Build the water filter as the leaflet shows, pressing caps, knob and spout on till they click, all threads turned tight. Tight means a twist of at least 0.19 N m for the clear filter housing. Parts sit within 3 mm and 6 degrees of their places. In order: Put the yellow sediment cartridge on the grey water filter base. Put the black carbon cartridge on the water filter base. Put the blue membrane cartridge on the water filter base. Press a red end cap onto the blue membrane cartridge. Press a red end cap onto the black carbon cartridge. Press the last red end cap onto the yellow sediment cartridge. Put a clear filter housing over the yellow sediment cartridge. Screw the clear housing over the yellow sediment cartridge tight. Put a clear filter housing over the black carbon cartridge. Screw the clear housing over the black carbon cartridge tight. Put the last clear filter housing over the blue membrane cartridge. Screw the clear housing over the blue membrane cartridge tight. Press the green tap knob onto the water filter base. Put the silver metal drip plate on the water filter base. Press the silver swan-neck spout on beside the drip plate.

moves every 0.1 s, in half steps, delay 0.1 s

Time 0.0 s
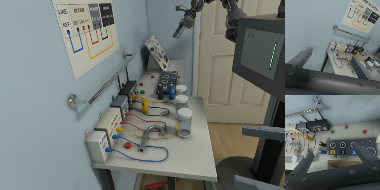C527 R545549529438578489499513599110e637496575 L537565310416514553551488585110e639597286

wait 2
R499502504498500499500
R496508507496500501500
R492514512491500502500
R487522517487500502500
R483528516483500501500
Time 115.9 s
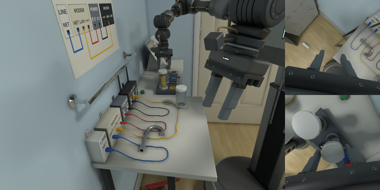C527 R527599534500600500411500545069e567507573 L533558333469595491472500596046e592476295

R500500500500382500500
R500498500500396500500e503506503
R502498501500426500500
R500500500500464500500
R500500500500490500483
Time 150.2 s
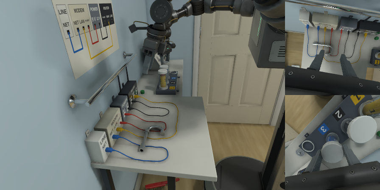C527 R531599555500600500435500424057e588509564 L497558414469595510531500595046e525476349

hold
R500498500
hold
hold
R500474500
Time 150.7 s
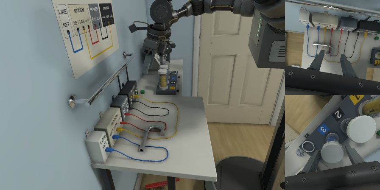C527 R531599555500600500433500425070e588509564 L497558414469595510531500595046e525476349

R500444500500498500500
R500416500500488500500e506442495
R500410500499472498497e501424484
R494424494497442495500
R486452490497414491500
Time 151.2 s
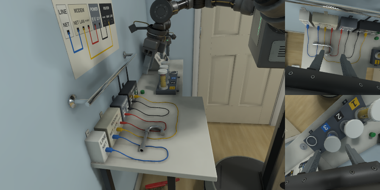C527 R531582554501600499449500414067e588495561 L498558414469595510531500595046e525476349

R476486484499398489500
R468510482499394489496
R468524482501394490500e449500428
R472528483501394490500
R473526486504394493500
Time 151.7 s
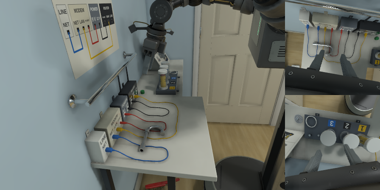C527 R524583550510599504534500406063e577493545 L497558414469595510531500595046e525476349

R472526487504394493496e468520453
R472526489508394494500e474530467
R470526489508394494500e479528473
R470526489510394495500e487520481
R471526487509394497497e495518496
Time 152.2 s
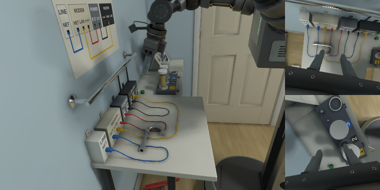C527 R517590547506598517595500468059e571499537 L497558414469595510531500595046e525476349

R469526484511394499500e504520514
R469524486510394503500e507520525
R467526486510396503500e511512526
R465526485509396505496e513504527
R464526481508396507500e515508532
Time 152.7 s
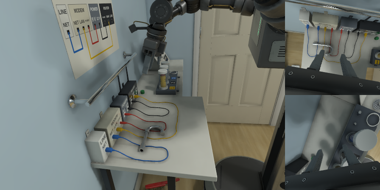C527 R509596543486597522584500555052e572502541 L497558414469595510531500595046e525476349

R465526479506394508500e517518539
R465528477504394507500e521526542
R465532477503396509496e518530537
R464536474501394511500e515540532
R463542470501400511500e507548519
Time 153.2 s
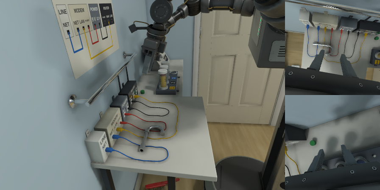C527 R500604538467594503510500600048e576509549 L497558414469595510531500595046e525476349

R460556461500426508500e488560486
R456568451499458504500e472574454
R454568432499484502500e463574430
R455558420e462568419
R464544424
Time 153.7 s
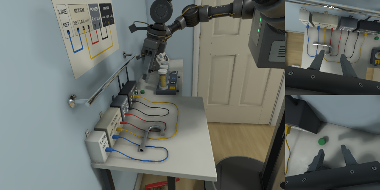C527 R489618524464593490474500597048e570525538 L497558414469595510531500595046e525476349

R476532447
R487516475
hold
R500502500
hold
